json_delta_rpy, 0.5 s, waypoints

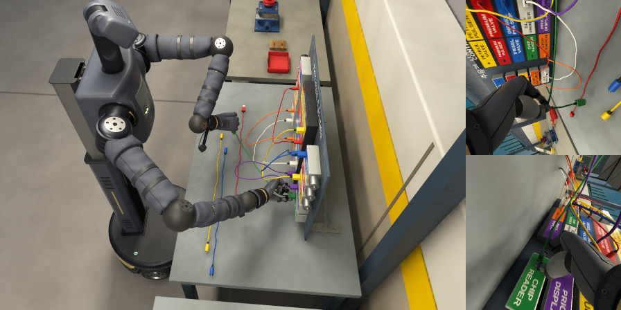R 661 -224 75, 90 -7 -44, 5 100 -6, 4, tips 17 34 124, 16 61 126, 6 45 63, -10 43 56, -22 42 51. L 439 98 161, 15 80 -58, -98 18 0, 0, tips 16 -41 125, 17 -51 125, 7 -45 63, -10 -43 56, -22 -42 51. Base. Camera 435 -960 1260, 0 62 -78, 100 -1 0

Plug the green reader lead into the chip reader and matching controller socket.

{"right": {"position": {"x": 4.9, "y": -1.3, "z": 1.0}, "rotation": {"roll": 0.0, "pitch": -0.2, "yaw": -0.2}, "grip": 0.00, "thumb": {"thumb_x": 1.9, "thumb_y": 35.4, "thumb_z": -17.1}, "index": {"index_x": 7.0, "index_y": -36.1, "index_z": -19.1}, "middle": {"middle_x": -0.1, "middle_y": 0.0, "middle_z": 0.1}, "ring": {"ring_x": -0.6, "ring_y": -0.3, "ring_z": 0.1}, "little": {"little_x": 0.3, "little_y": 0.0, "little_z": -0.3}}, "left": {"position": {"x": 0.2, "y": -15.8, "z": -28.4}, "rotation": {"roll": 0.0, "pitch": 0.1, "yaw": 0.0}, "thumb": {"thumb_x": 1.1, "thumb_y": -17.6, "thumb_z": -6.7}, "index": {"index_x": 3.6, "index_y": 17.5, "index_z": -7.0}, "middle": {"middle_x": 0.0, "middle_y": 0.3, "middle_z": 0.6}, "ring": {"ring_x": -0.2, "ring_y": -0.2, "ring_z": -0.1}, "little": {"little_x": 0.4, "little_y": 0.1, "little_z": 0.3}}, "base": {"forward": 0.3, "left": 0.0, "turn_left": 0.0}}
